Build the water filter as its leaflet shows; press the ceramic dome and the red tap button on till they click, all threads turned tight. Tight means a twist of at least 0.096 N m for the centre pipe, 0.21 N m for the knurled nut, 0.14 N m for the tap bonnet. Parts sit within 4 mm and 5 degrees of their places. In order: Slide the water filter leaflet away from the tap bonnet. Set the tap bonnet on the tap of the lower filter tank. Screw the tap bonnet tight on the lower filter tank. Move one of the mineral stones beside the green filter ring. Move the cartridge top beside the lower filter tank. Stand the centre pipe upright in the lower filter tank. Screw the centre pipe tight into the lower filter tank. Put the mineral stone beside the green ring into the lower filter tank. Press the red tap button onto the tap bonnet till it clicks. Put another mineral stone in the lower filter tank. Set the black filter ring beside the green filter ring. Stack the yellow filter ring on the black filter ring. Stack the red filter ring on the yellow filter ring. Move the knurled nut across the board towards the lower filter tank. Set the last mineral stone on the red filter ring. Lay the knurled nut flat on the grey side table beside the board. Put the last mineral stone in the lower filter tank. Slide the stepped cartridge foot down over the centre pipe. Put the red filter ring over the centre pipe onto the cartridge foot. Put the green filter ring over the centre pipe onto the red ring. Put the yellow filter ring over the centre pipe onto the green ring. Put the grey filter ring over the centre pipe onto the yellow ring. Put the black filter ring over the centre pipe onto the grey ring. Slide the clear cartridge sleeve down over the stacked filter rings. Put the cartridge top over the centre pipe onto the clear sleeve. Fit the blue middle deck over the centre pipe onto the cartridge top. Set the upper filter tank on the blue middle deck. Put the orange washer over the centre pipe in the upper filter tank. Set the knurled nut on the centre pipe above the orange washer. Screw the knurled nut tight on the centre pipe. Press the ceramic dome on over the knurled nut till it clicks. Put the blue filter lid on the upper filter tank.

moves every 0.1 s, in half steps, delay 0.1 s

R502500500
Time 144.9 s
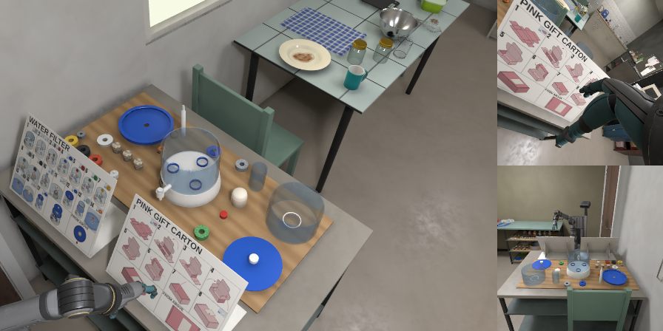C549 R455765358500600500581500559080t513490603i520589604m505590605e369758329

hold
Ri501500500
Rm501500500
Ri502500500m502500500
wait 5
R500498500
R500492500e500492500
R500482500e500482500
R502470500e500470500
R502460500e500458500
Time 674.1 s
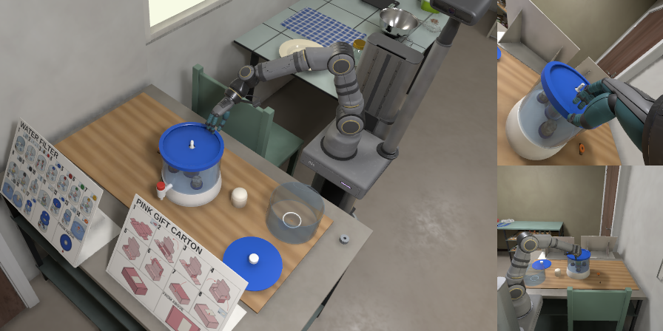C549 R498777525483595474428470437021t513523605i520557605m505556605e596712552

R607508447502442502500
R620530442502436504500
R624542439502434504500
R625548437500432504500
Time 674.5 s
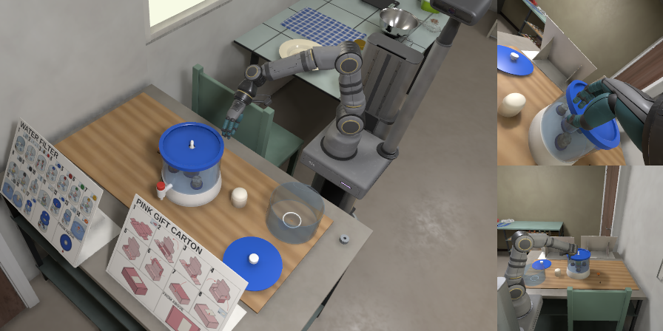C549 R513777518489595472448470420022t513522604i520557606m505557605e601710551

R623552437500432502500
R623552437500432502500
R623552437500432502500
R625552437500432504500
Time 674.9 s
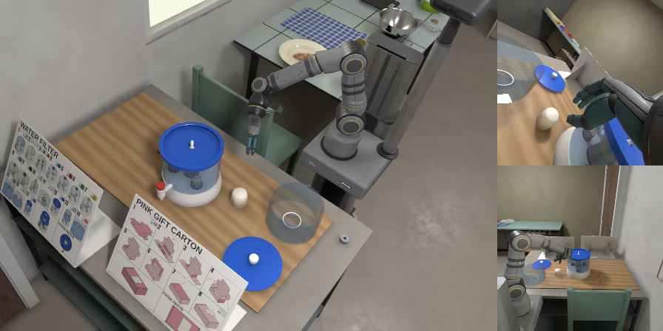C549 R530783509496595470476470408022t513522604i520557606m505557605e604709550

R623552437498432504500
R612548444498438502500
R599542450498446502500
R576536461500458500500
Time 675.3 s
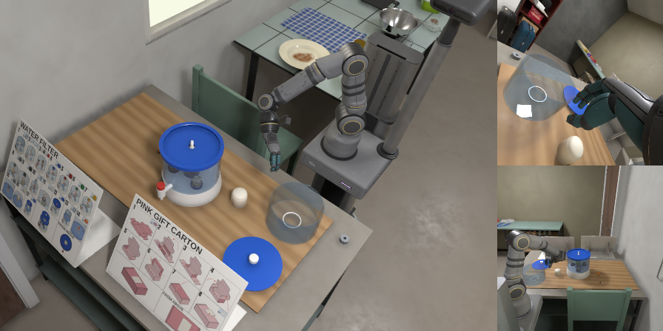C549 R552792498506595470515470406022t513522604i520557606m505557605e603709548

R555528471500470500500
R532520484500482500500e488502501
R515510492
hold
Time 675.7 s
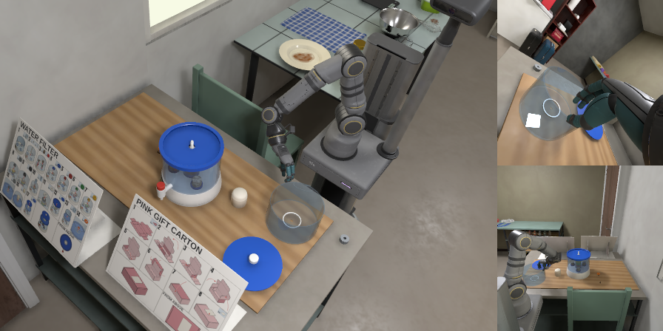C549 R562797493511595472534470411022t513522604i520557606m505557605e602710547

hold
hold
hold
R500514500
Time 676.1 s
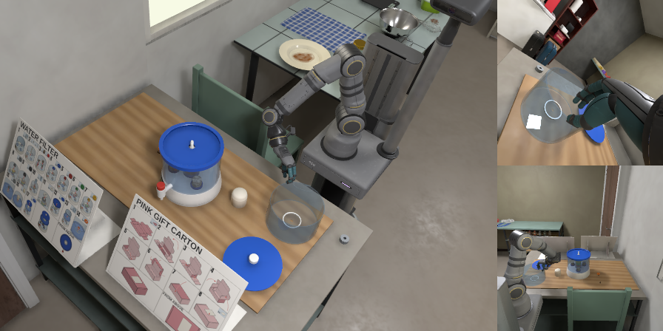C549 R563798492511595472535470411022t513522604i520557606m505557605e601710547

R500530500
R500552500
R500568500
R500572500
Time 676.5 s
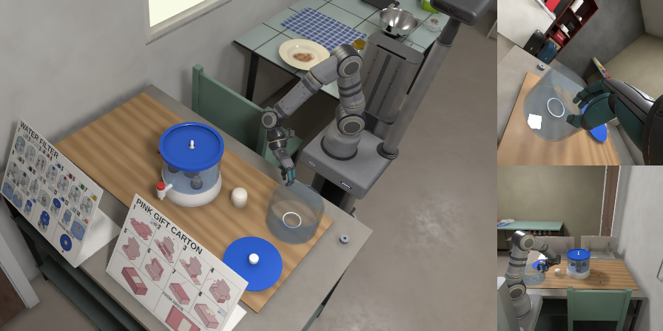C549 R563803492511595472535470411022t513522604i520557606m505557605e598711547

R500566500
R500558500
R500548500
R500532500
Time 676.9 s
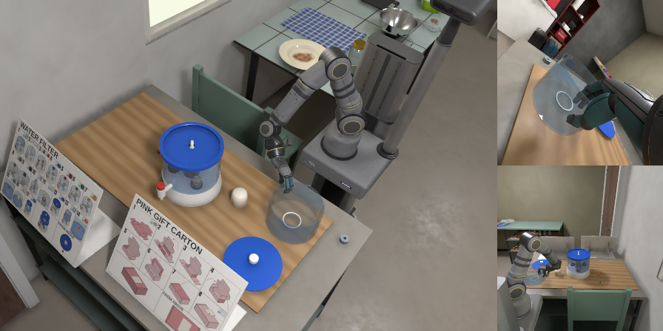C549 R563813493511595472535469411022t513522604i520557606m505557605e590715548

hold
hold
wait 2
Rt500506500i500494500m500495500
hold
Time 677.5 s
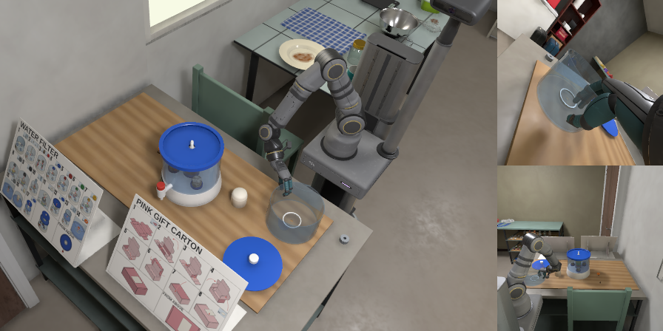C549 R563816493511595472535470411022t513522604i520557606m505557605e587716548

Ri499494500m500494500
Rt500505500i499494500m500494500
Ri500494500m500494500
Rt500504500i500497500m500494500
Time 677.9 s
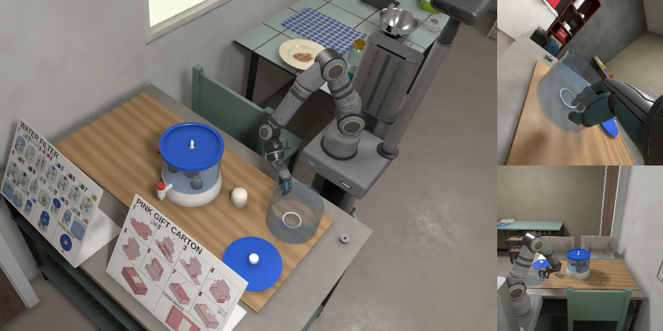C549 R563816493511595472535470411009t513528605i520550606m505551606e587716548

Rt500505500i500500499m500494500
R498500500498500500500t500502500i500500499m500497500
Rt500507498i499494499m500497498
Rt501513494i498491497m499494495
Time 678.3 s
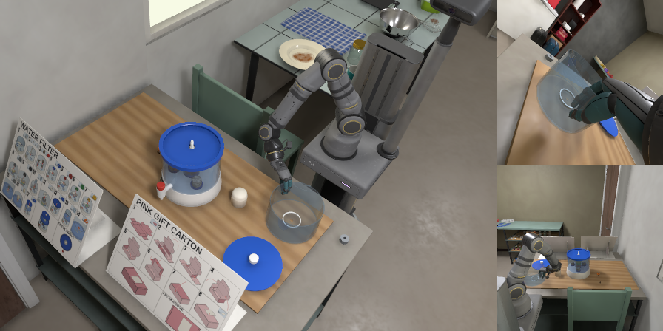C549 R563816493511595472535470411002t513531605i520548605m505545606e587716548

Rt501515493i498491497m499492495
Rt501516493i499492497
hold
Rt502516493m500492496
R500500500t502518493i498492497
Rm500492496
hold
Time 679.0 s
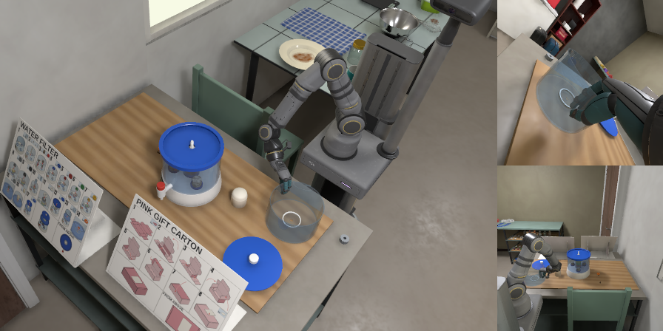C549 R563816493511595472535470411000t513532604i521544605m505544605e587716548

hold
R500488500
R498476500496500498500
R498460500494500497500
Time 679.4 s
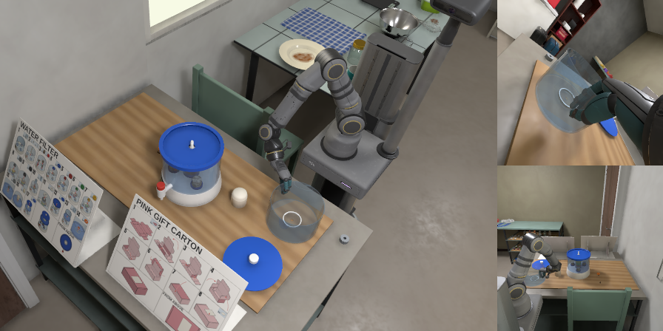C549 R563816493511595472535470411000t513532604i521544605m506544605e587716548

R498448500492500497500
R498448500492500497500
R498454500492500497500
R498468500
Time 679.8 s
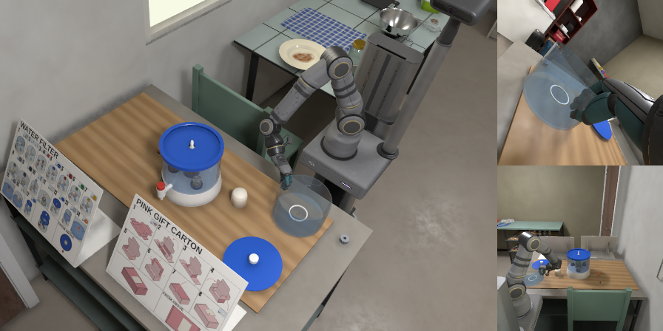C549 R563810493511594469534467412000t512532604i520542604m506545606e591714548

Rt505519492i498496498m498489494
hold
hold
hold
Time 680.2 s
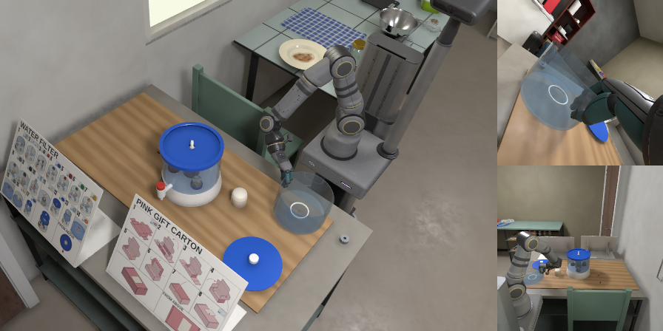C549 R563806493512594467534465413000t510532604i519542604m505546606e594713548

R492490503498502498500t507519492i499495498
R485480506498506496500
R473464511498512496500
R466452516498516496500
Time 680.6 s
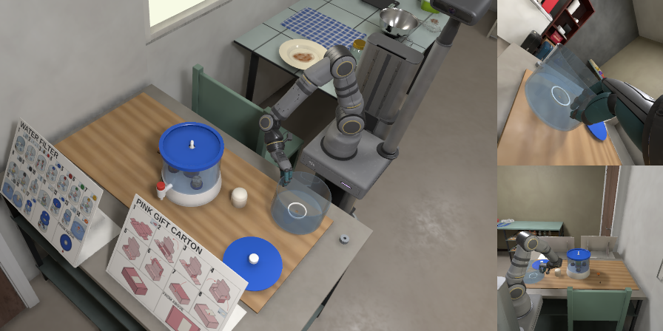C549 R561805493512594467533465412000t511532604i519542604m504545606e594713548

R456438521498520498500
R449426526498524498500
R439416529498530498500
R435408532498532498500
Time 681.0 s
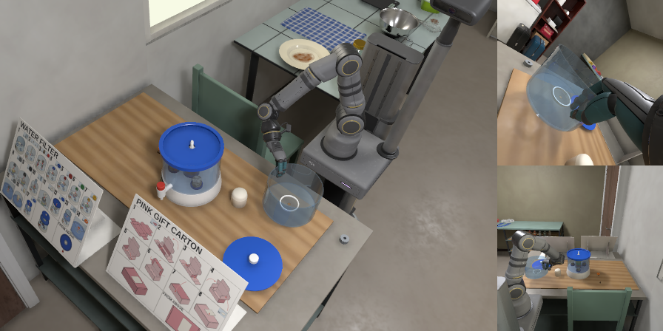C549 R555795496509594466523465409000t512532604i519543604m504545606e599711549

R431404532498534498500
R429402533498534496500
R429400533498534496500
R429400533498534498500
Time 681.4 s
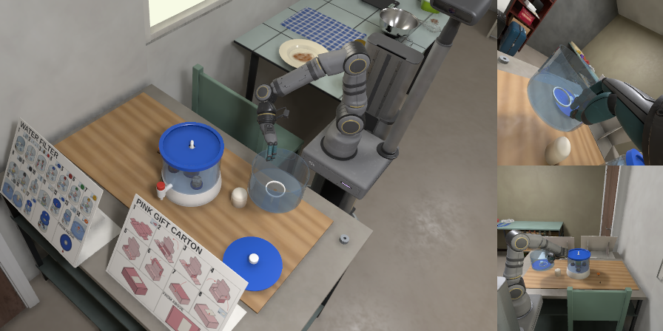C549 R544781501503593465506464407000t512532604i519543604m504545606e605709549

R430400535498534498500
R430402535498534498500
R428404535498536498500
R424412535498538498500
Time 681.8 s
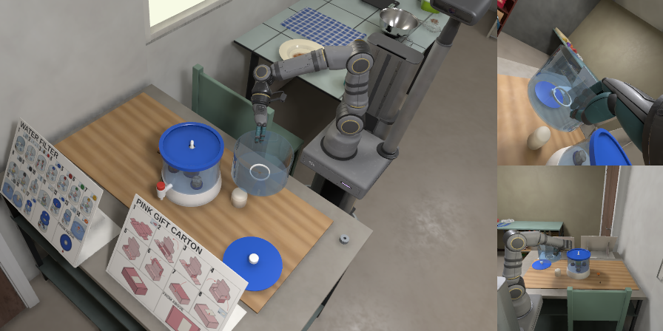C549 R534768506498594465490465407000t512532604i519543604m504545606e608708550

R414428540498542498500
R403448546496546498500
R395464549496550500500
R391474551496552500500
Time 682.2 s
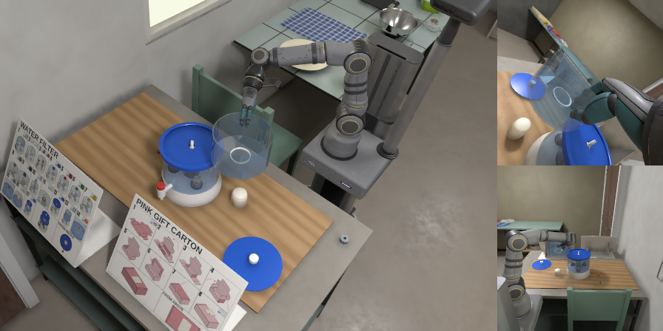C549 R519755513491594466467465412000t512532604i519543604m504545606e607708550

R389482551496554500500
R389488549496554500500
R395494549496552500500
R404500544498548500500
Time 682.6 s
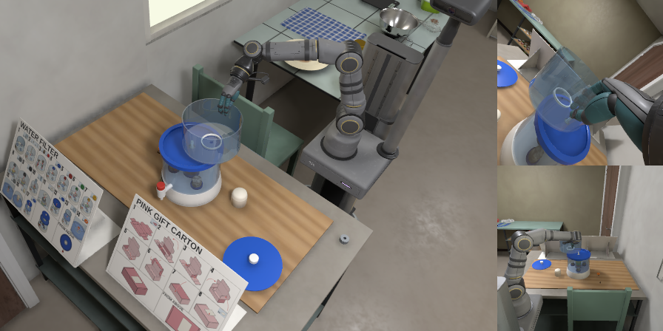C549 R502752521482593469444464425000t512532604i520543605m504545606e601710552

R427516533498536502500
R448530522498526502500
R471538511
R486536504i498492497m500492495
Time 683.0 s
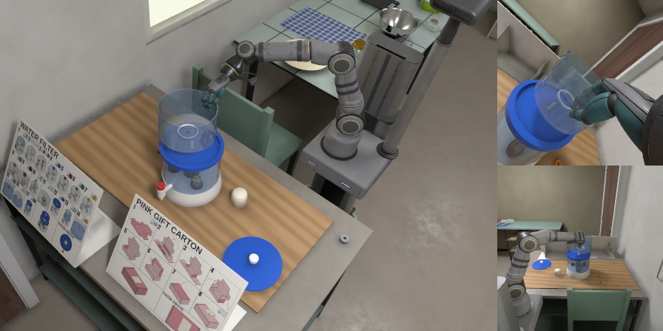C549 R491754527477593472431464437000t513532604i520543605m504543605e596712552

R496522500
hold
hold
R500500500498500504500
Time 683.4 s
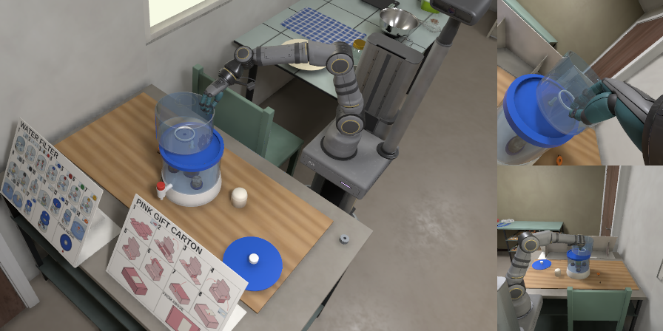C549 R490759527476593473429464439000t514532604i520543605m505543605e594713553

R500498500
hold
hold
R522496481504500502500
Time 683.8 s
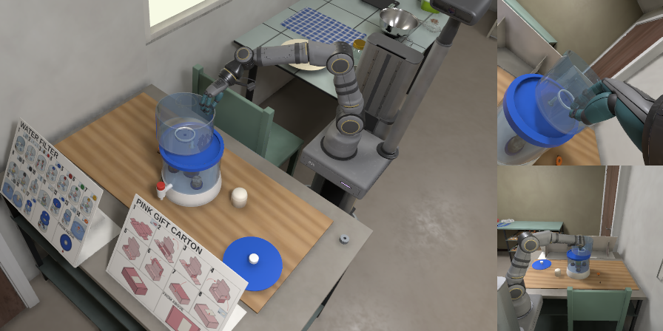C549 R490759527475593473430463439000t514532604i519543605m505543605e595713553

R541496469510500501500
R542496467
R530496478
hold
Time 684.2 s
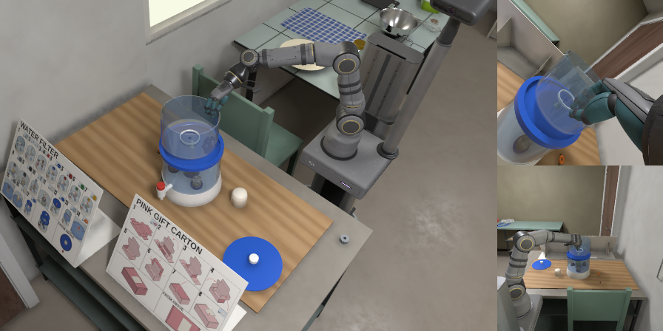C549 R495759524475594477430466437000t514532604i519543605m505543605e599711551

hold
hold
hold
R491498509
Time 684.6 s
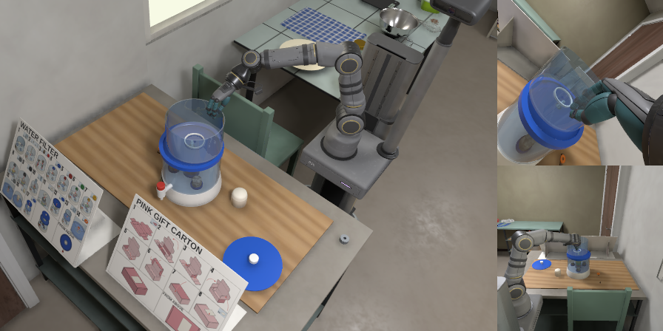C549 R495759523475594478430467437000t513532604i519543605m505544605e600710551

R484500516496500502500
R484500516
hold
hold
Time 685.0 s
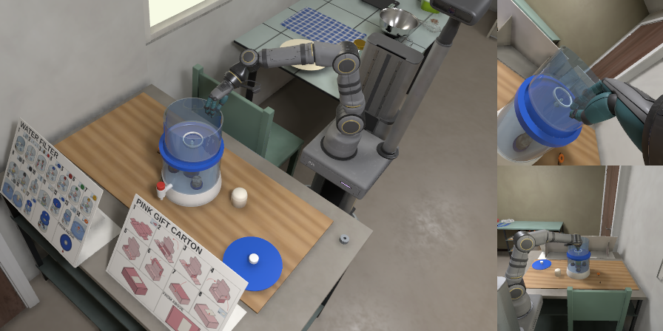C549 R494760525475594477430466437000t513532604i519542605m505544605e599711551

hold
hold
hold
hold
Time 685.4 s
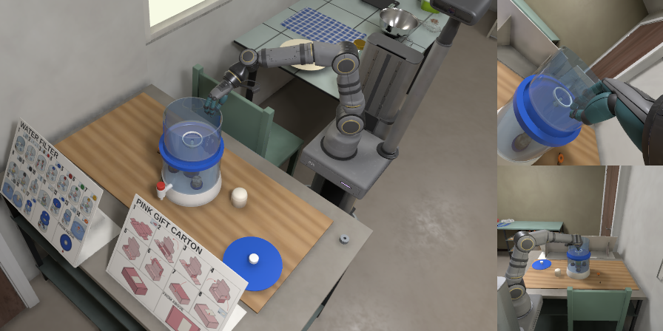C549 R493760525475594477430466437000t513532604i519542605m505544605e598711551

R500496498
hold
hold
hold
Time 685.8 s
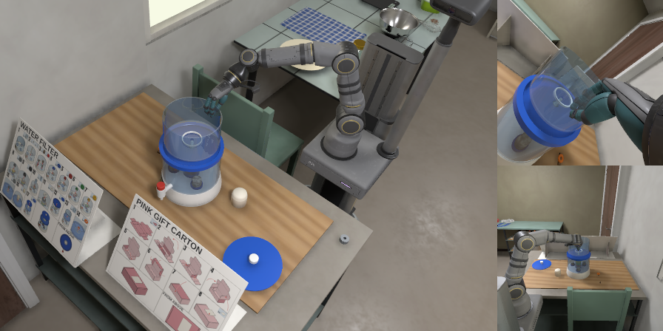C549 R493760525475594477430466437000t513532604i519542605m505544605e598711551

R500498500498500500500
R500502500
R500506500
R500508500
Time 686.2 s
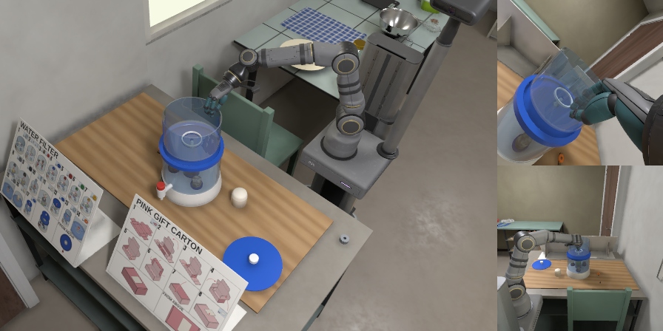C549 R493760525475594477430466437000t513532604i519543605m505544605e598711551

R500510500
R500510500
hold
hold
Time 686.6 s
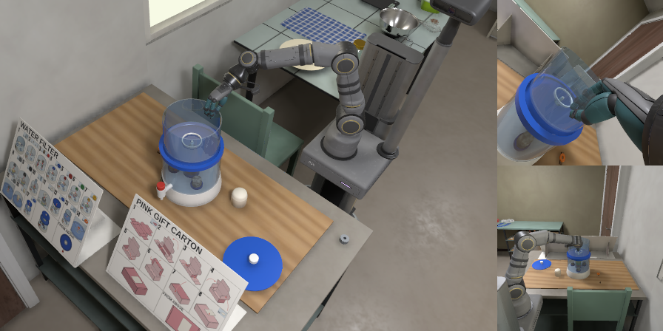C549 R493762525475594477430466437000t513532604i519543605m505544605e598711551

hold
hold
R500506500
R500512500
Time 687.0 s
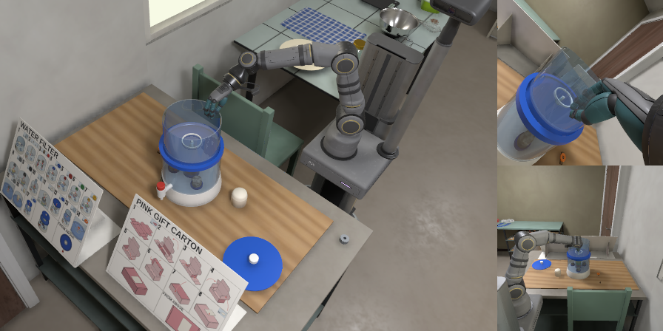C549 R493762525475594477430466437000t513532604i519543605m505544605e598711552

R500518500496500502500
R500518500
R500518500
R500516500
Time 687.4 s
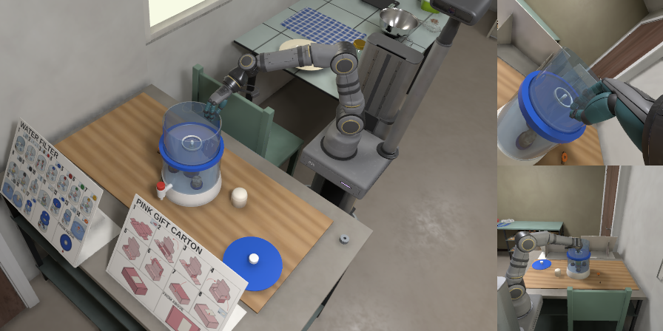C549 R493765525475594476430466438000t513532604i519543605m505544605e597711552

hold
hold
R502500500
hold
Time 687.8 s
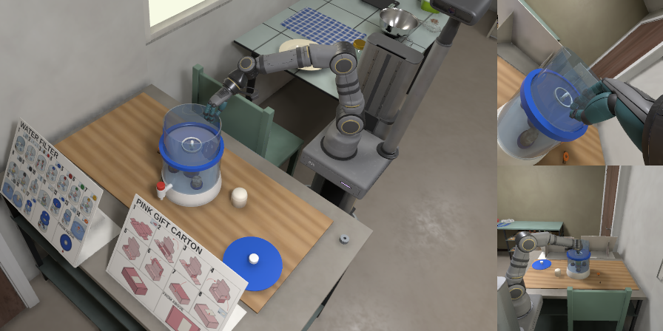C549 R493767525475594476430465438000t513532604i519543605m505544605e597712552

Rt504520492i499494498m500492496
hold
R500500498500500500500t503515494i499495498m499494497
R500500498500502500500t501505499i499498499m499498499
R500500496500504500500t500499500i499500500m499500500
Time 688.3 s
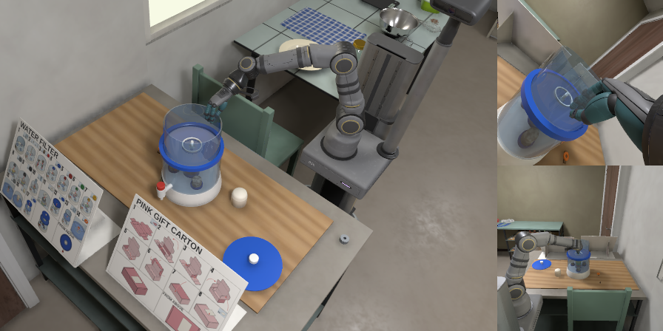C549 R494767525475594476430465438000t513532604i520543605m506545605e597711552

Rt500499500i500501500m500501500
R500496498t500499500i500502500m500502500
R498480500500498500500t501498500i500503500m500503500
R498456500t501495500i500508500m500507500
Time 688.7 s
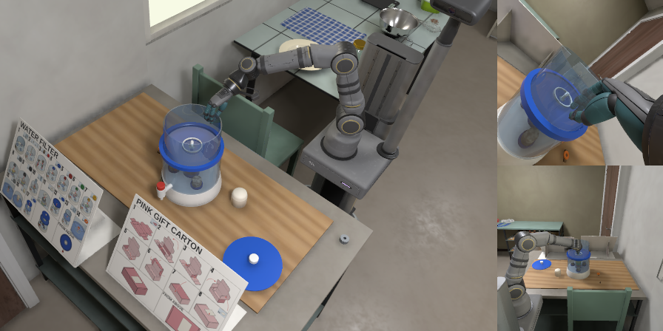C549 R494767525475594477429466439003t512529605i520544605m505546606e597711552

R498424500t501489499i500513500m500511499
R494400503498502498500t500486499i500517500m500515499
R473404513492518487500t500489500i500514500m500513500
R447422526485536476500
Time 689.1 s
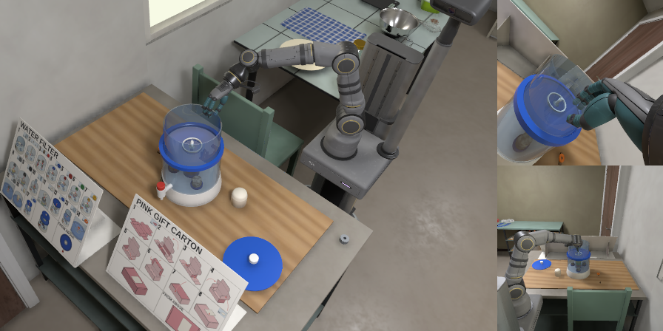C549 R493760525475594477429466438019t513522605i520554605m505555605e599711551

R420456542478552464500e434528508
R407484549471560461500t500499500
R402510554465564460500
R404534554462564464500
